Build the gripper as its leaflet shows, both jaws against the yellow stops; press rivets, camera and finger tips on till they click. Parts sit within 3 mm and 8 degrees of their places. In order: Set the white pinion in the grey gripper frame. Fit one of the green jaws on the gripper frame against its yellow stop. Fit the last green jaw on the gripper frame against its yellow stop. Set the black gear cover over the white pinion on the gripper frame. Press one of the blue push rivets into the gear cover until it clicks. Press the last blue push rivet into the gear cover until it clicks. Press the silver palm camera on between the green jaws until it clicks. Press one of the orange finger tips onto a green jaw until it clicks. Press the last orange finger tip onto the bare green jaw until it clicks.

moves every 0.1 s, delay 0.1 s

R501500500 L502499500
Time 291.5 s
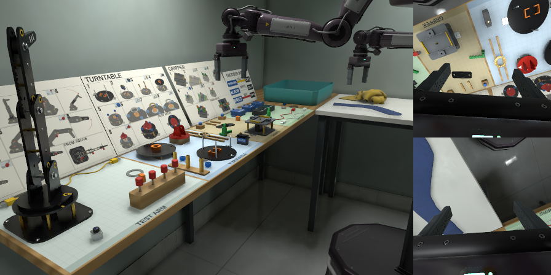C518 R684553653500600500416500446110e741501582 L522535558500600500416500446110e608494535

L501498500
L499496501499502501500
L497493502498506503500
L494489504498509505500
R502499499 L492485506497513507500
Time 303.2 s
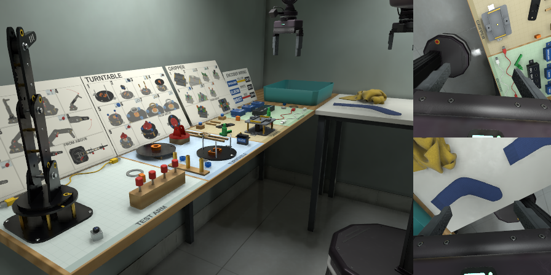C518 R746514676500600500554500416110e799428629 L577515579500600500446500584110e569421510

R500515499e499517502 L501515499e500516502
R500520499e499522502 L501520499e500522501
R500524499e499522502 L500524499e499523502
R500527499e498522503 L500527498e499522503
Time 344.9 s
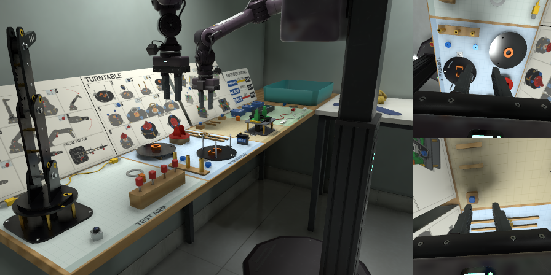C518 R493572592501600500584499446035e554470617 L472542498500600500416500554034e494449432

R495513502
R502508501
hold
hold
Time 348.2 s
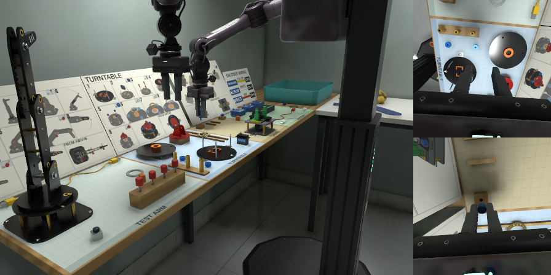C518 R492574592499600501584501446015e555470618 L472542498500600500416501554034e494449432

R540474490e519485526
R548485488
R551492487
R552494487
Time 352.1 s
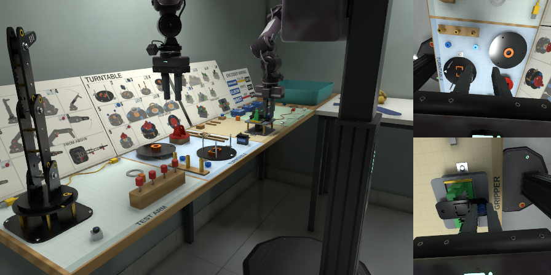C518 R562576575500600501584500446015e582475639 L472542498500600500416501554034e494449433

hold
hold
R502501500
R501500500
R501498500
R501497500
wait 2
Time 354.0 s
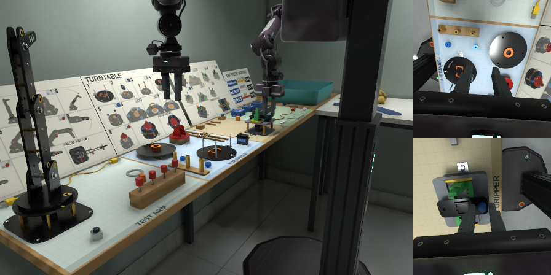C518 R562572575500600500584500446023e582473640 L472542498500600500416500554034e494449433

R487471518
R478483530e512478509
R472498538e514485508
R469505541e511492505
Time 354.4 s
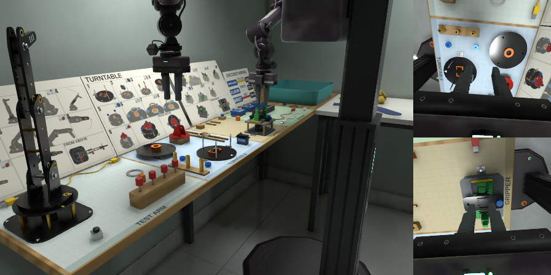C518 R552564587500600501584500446023e588465644 L472542498500600500416500554034e494449433

R469505542e507494503
R469505542e502495501
R468504541e498496500
R469505541e494499498
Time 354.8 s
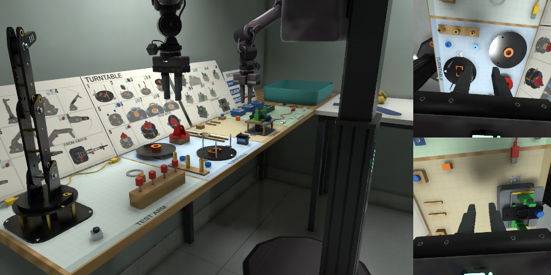C518 R538567606500600500584500446023e589462645 L472542498500600500416500554034e494449432

R469505541e491499497
R469505541e486498495
R470505540
R472507537
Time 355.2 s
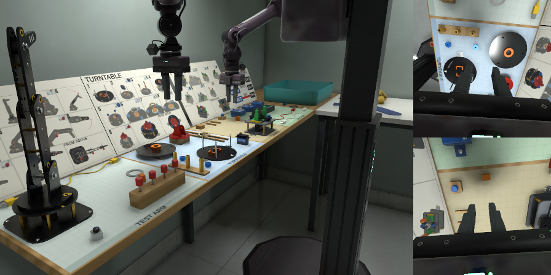C518 R523570624500600500584500446023e584462642 L472542498500600500416500554034e494449432

R477511531
R487514518
R496514506
R501509501
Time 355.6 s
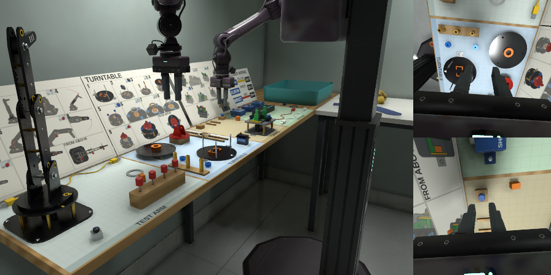C518 R516576633500600500584500446023e578466639 L472542498500600500416501554034e494449432

hold
hold
hold
R501506500
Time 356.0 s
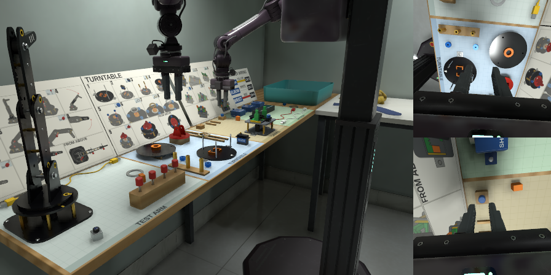C518 R516576633500600500584500446023e578466639 L472542498500600500416500554034e494449432

R501513500
R501518499
R502520500
R502517500500499501500
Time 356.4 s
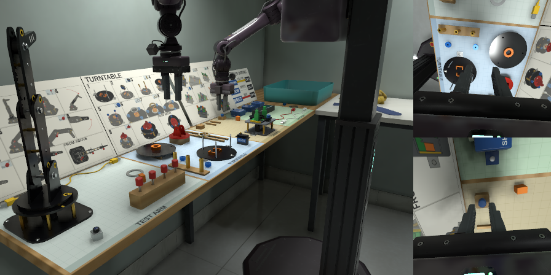C518 R516584633500600500584500446023e576471637 L472542498500600500416500554034e494449432

R501513500
R501506500
hold
R501499500
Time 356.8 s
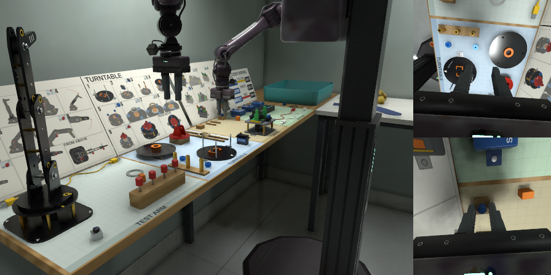C518 R516588633500600500585501447023e576473636 L472542498500600500416500554034e494449432

hold
hold
hold
R501499500500500500477
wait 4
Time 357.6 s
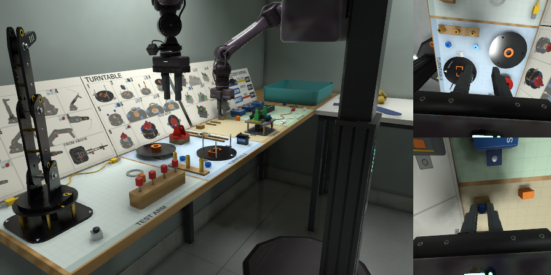C518 R516588633500600500585500447015e576473636 L472542498500600500416500554034e494449432

hold
R502495500
R502486500
R502475498e503485505
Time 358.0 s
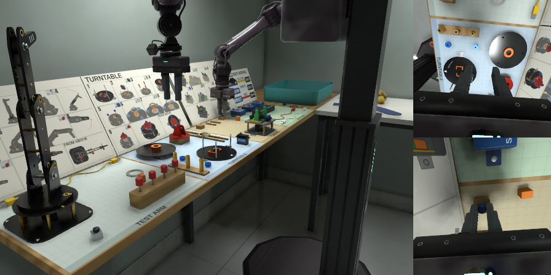C518 R516585633500600501585501447015e577471637 L472542498500600500416501554034e494449432

R504464496e507479508
R508460490e510479509
R514463480e514482509
R520472471e512487507
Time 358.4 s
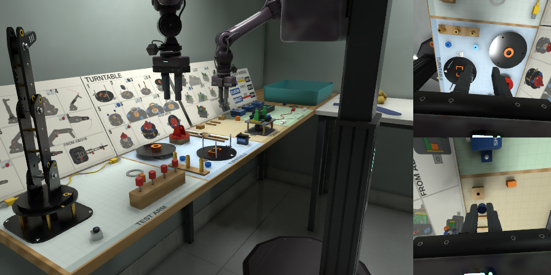C518 R520567626499600501585501447015e582462642 L472542498500600500416501554034e494449432

R525482463e510492505
R527489459
R528492459
R528493458
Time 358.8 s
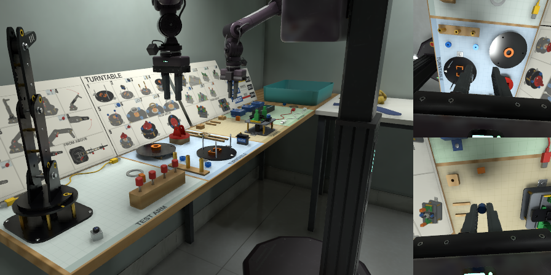C518 R530563610499600501585501447015e587460644 L472542498500600500416500554034e494449432

R527494458
R527495458
R528496458e491503497
R524504465e488506495
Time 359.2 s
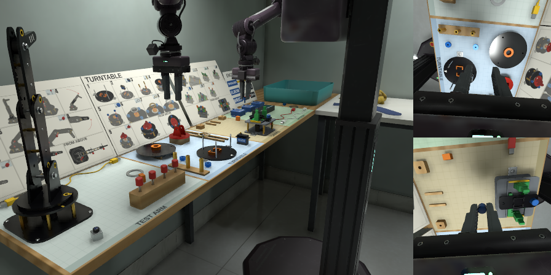C518 R544560590499600501585501447015e586462643 L472542498500600500416500554034e494449432

R517519476e488514493
R510526487
R504522496
R501513500
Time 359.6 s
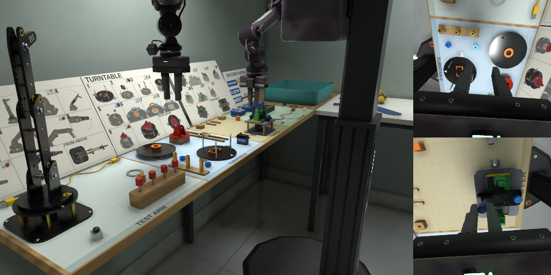C518 R547570584500600501585500447015e582468641 L472542498500600500416501554034e494449433

R501505500
hold
hold
hold
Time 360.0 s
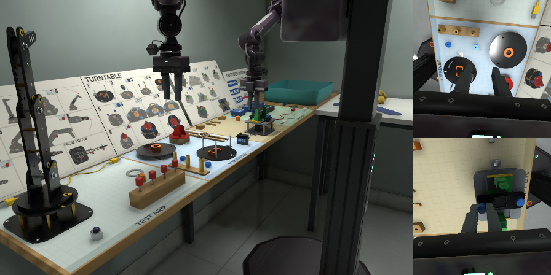C518 R547571584500600501585501447015e582469641 L472542498500600500416500554034e494449432

R501501500
R501502500
R502503500
R501503500
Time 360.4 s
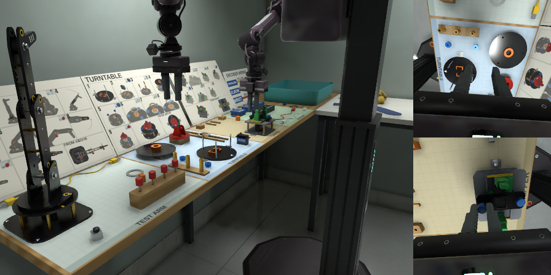C518 R547572584500600501585500447015e582469640 L472542498500600500416500554034e494449432

R501502500
R501502500
R501503500
R501503500
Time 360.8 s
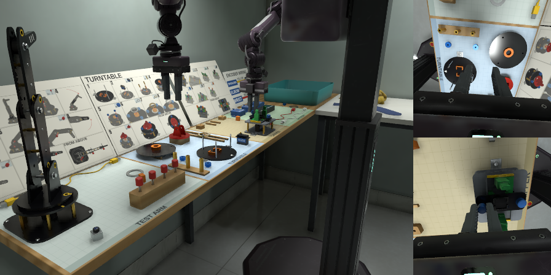C518 R547573584500600500585501447015e582470640 L472542498500600500416500554034e494449432

hold
hold
R501504500
R501506500
R501509500
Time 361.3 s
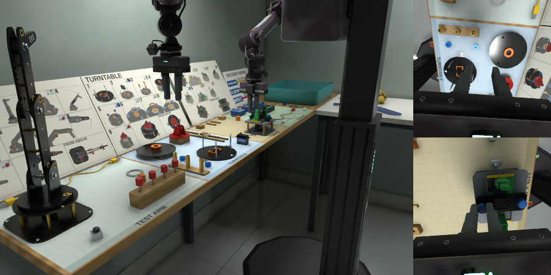C518 R547573584500600501585501447015e581470640 L473542498500600500416500554034e494448433

R501511500
R501509500
R501505500
hold
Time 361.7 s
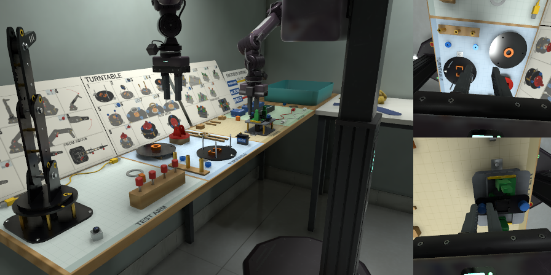C518 R547576584500600501585501447015e582471640 L472542498500600500416500554034e494449433

hold
hold
R501502500
R501500500
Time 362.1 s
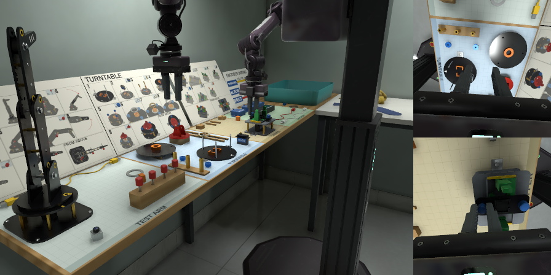C518 R547576584500600501585501447015e582471640 L472542498500600500416500554034e494449433

R501498500
R501497500
hold
L502499500
hold
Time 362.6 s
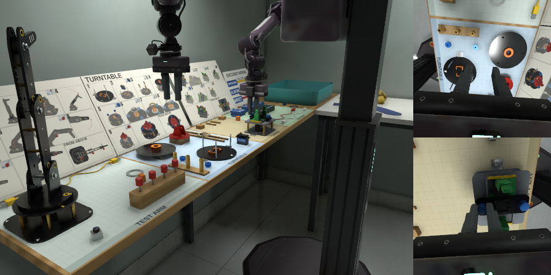C518 R547576584500600500585500447015e582471640 L472542498500600500416500554034e494449432

hold
R501498500500500500510
R501499500500500500508
R501500500
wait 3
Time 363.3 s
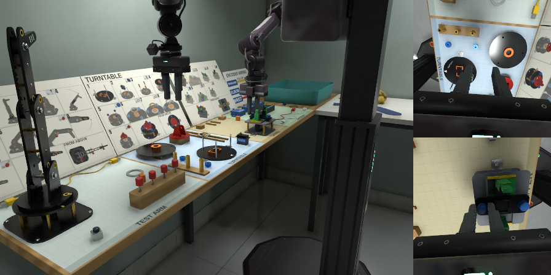C518 R547576584500600500585500447023e582472640 L472542498500600500416500554034e494449433

hold
hold
R502490500 L499501491500501500500
R501480502 L496504481500502500500
R500472511e507480507 L493508468500503500500
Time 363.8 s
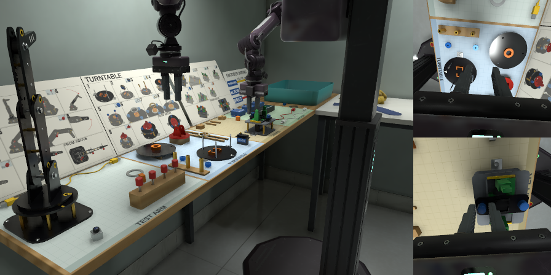C518 R547571585500600500585500447023e582469641 L471543494501600500417501555034e496450430

R498470522 L491511458500504501500
R495480536 L489511455501505501500
R493493547 L488511453500505500500
R493499552 L488512453499505500500
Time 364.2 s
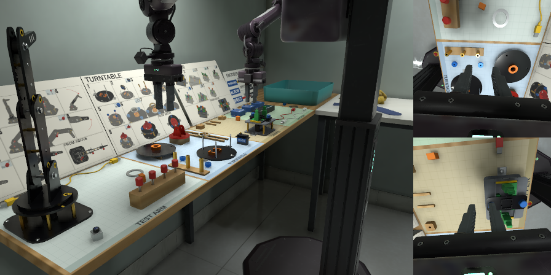C518 R545563597500600500585501447023e592461646 L467548477500600501420500560034e508456419

R492500553 L488512453500505501500
R492500552 L488512452500505501500
R493500550e512493503 L488512451500505500500
R493500548e506494501 L488512452500505500500e507499495
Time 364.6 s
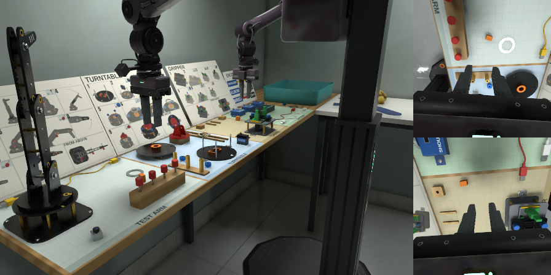C518 R540563623500600500585500447023e601458648 L460554452501600501426500567034e517459413

R493499543e501496500 L488512452499505501500
R496500533 L488512452499505501500e502499499
R498500521 L488512453500505501500
R500499510 L488512452500505500500
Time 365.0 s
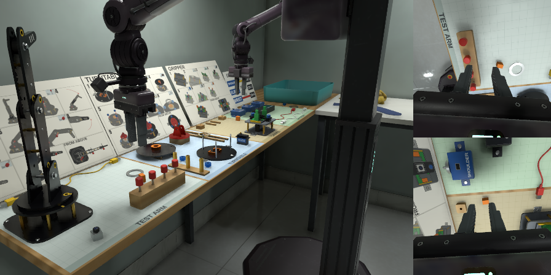C518 R538563637500600500585500447023e602458648 L455560433500600500430500572034e519459412

L488511452500505500500
L488511452500505501500
L488511452499505501500
L488512452499505500500
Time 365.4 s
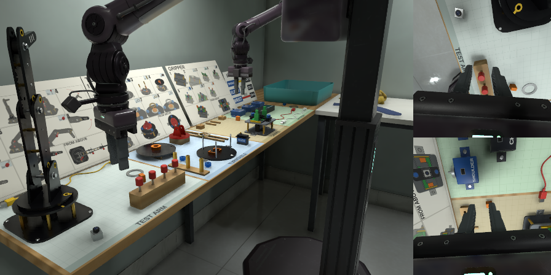C518 R537563638500600500585500447023e602458648 L449566408501600500437500578034e512458416

L488513454500504501500
L490518461500504501500e474516524
L493523471499503501500e477527522
L498524484
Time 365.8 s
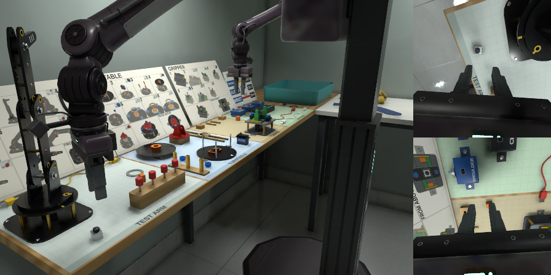C518 R537563638500600500585500447023e602458648 L444573393500600501442500581034e501464425

L502518496500500500500
L502508501
R502500501 L502502501
hold
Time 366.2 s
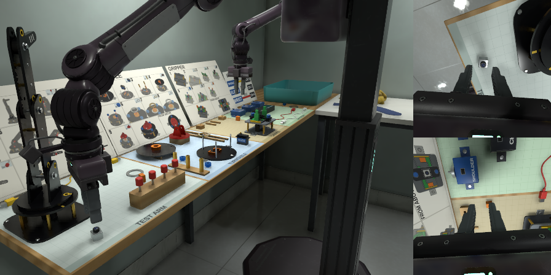C518 R537563638500600500585500447023e602458648 L444580390500600501442500582034e500469428

hold
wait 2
R501500500 L502498501
L502497502
R501500500
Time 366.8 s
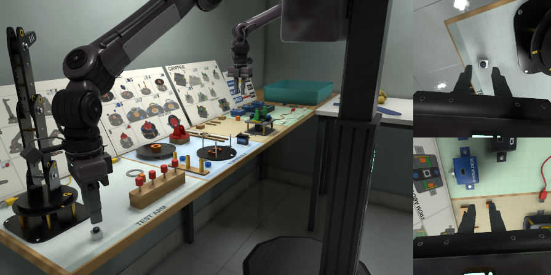C518 R537563638500600500585500447023e602458648 L444580390500600501442500582034e500468428

hold
hold
L501505501
L501512501
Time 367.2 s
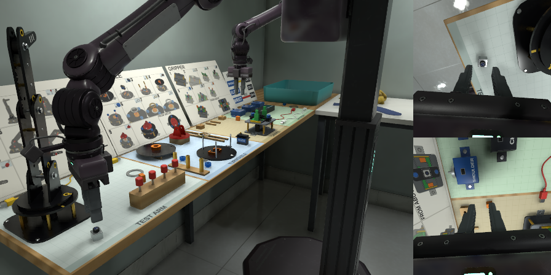C518 R537563638500600500585500447023e602458648 L444581390500600501442500582034e499469428

L501517501
L501519501499500501500
L502517501
L502511500
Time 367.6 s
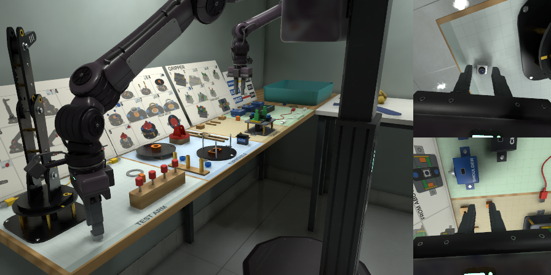C518 R537563638500600500585500447023e602458648 L444590391500600500442500582034e499477432

L502505500
hold
hold
L501499501500500500466
hold
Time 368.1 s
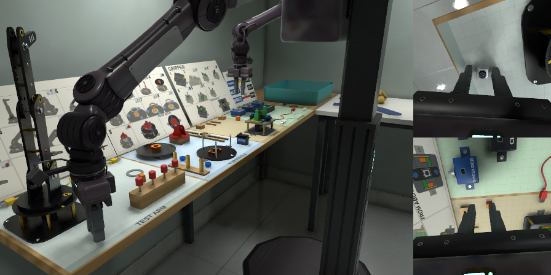C518 R537563638500600500585500447023e602458648 L444591391500600500442500582034e499479433

hold
L502498500
hold
hold
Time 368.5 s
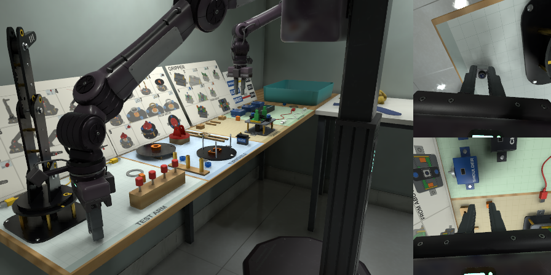C518 R537563638500600500585500447023e602458648 L444591391500600500442500582019e499479433

L502497501
L501489501
L501478501
L503466502
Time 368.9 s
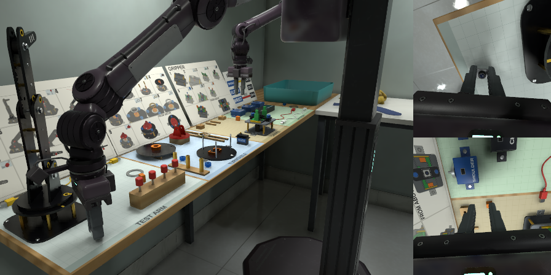C518 R537563638500600500585500447023e602458648 L444588391500600500442500582019e499474430

L507458507
L515460519501499500500
L521469531502498499500
L525480540502498499500
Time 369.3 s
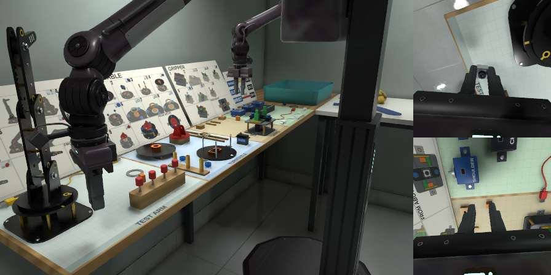C518 R537563638500600500585500447023e602458648 L447572397499600500441499581019e510458418

L527490544501498500500
L528496546501497500500
L528497546501497500500
L528497546501497500500
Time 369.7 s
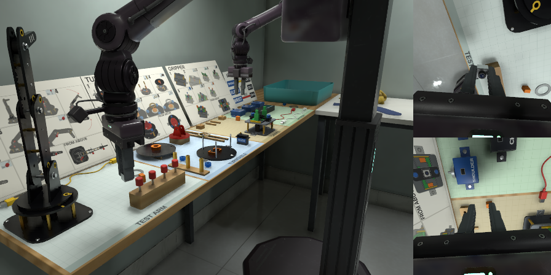C518 R537563638500600500585500447023e602458648 L460568419499600501438498578019e522454411

L528497546502497500500
L528497546502497500500e509501495
L529498545e507503497
L528498546501498500500
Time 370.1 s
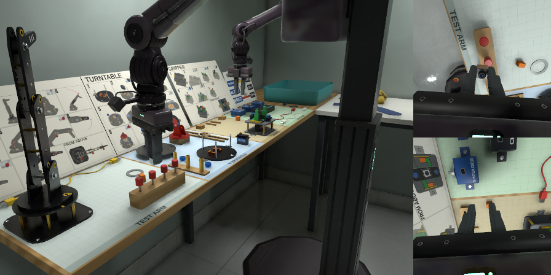C518 R537563638500600500585500447023e601458648 L471567437499600503435497576019e527454408

L529498545502497500500
L528497546502497500500
L529497545501497500500
L528497545501498500500
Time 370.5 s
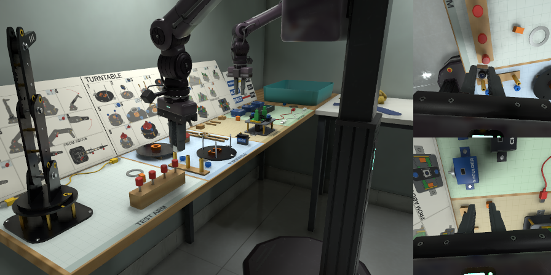C518 R537563638500600500585500447023e601458648 L483566457498600505432495573019e525454409

L528497545501498500500
L528497545501497500500
L528498545502497500500
L528498545502498499500
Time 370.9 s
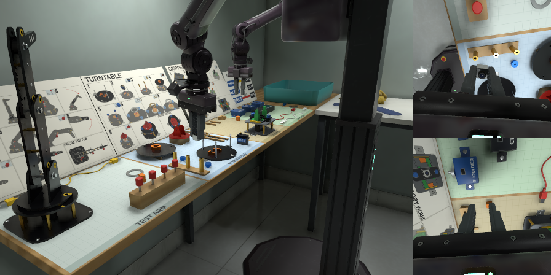C518 R537563638500600500585500447023e601458648 L495565478498600506429494570019e515456414

L529497545501498499500
L528497545501497500500e458511536
L527498545501497500500
L527497545501498500500
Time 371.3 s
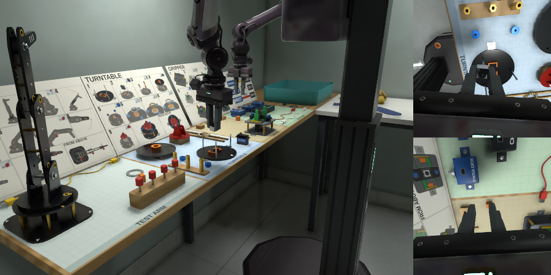C518 R537563638500600500585500447023e601458648 L507564498498600508426493567019e497461429

L529497545501497500500
L528497544501497500500e468515565
L528498544501498500500e474513570
L528498545501497500500
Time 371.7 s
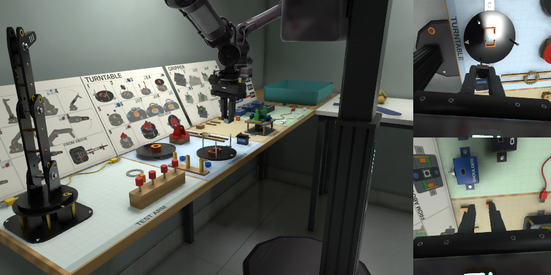C518 R537563638500600500585500447023e602458648 L519563519498600509424492564019e482468457

L528497545501497500500
L528497545502497500500
L529498545502497500500e504504568
L529498544501498500500e509493570
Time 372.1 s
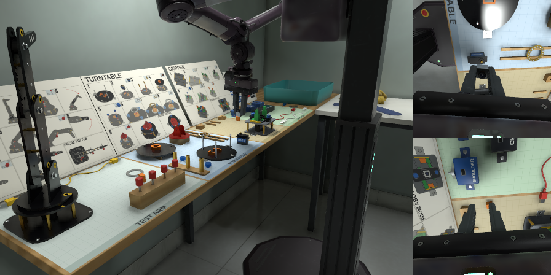C518 R537563639500600500585500447023e602458648 L531563539498599511421491560019e481473489

L528497544501498500500e514486566
L527497545502497500500e518491556
L527497544502497500500e523494550
L528497543501498500500e526492547
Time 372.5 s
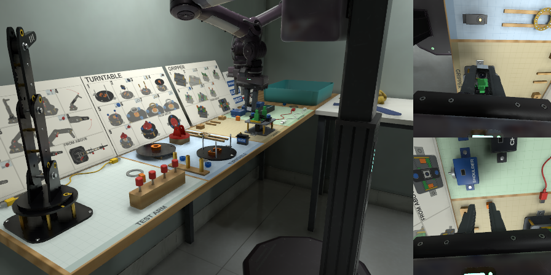C518 R537563639500600500585500447023e602458648 L543562560497599513418490557019e489469516

L526499542501498500500e527497540
L522511534502498499500e524508527
L516522524e519516516
L507522512501499500500e512519506
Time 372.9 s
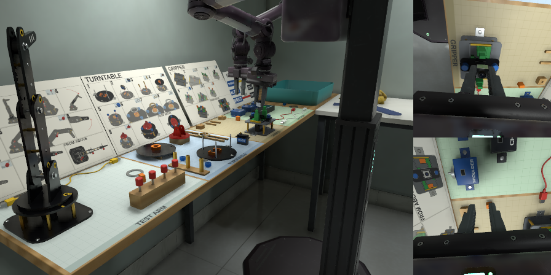C518 R537563639500600500585500447023e602458648 L554565578497599514417490554019e500471530

L502518501e505517499
L500510498
hold
hold
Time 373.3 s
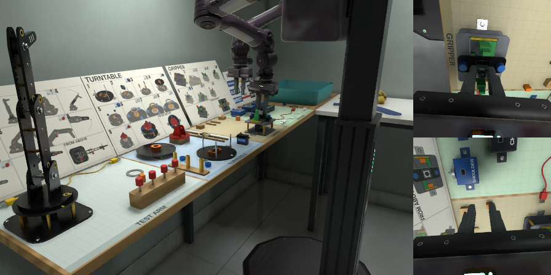C518 R537563638500600500585500447023e602458648 L555572580497599514416490553019e502476530

hold
hold
L499499498
L499500497
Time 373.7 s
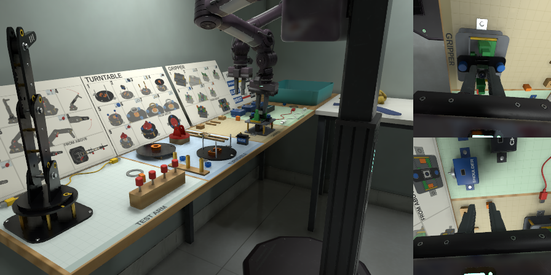C518 R537563639500600500585500447023e602458648 L555571580497599514416490554019e501476529

L499500497
hold
hold
hold
